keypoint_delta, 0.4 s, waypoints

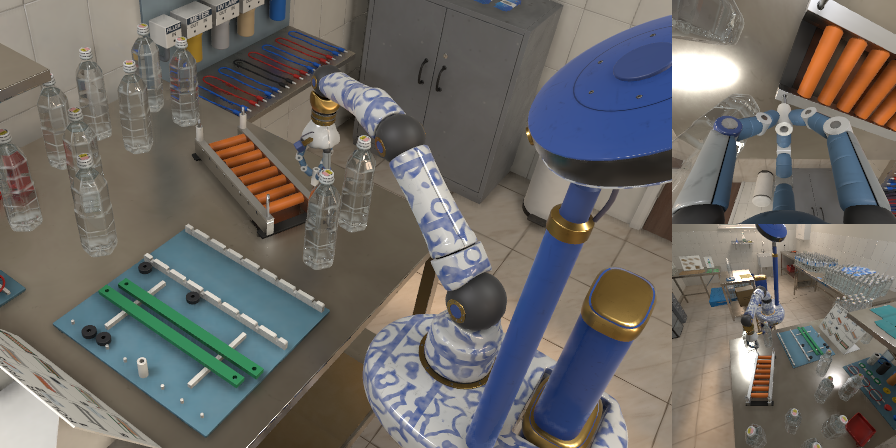R 46 1055 1394, -3 100 -5, -43 3 90, 12, tips 0 -14 145, 13 7 145, -12 7 145. Base. Camera 1200, 6 66 75, 100 -9 0

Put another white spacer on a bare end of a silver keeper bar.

R500525500495500511505500489t500515492i482488488m517490489 B500500500
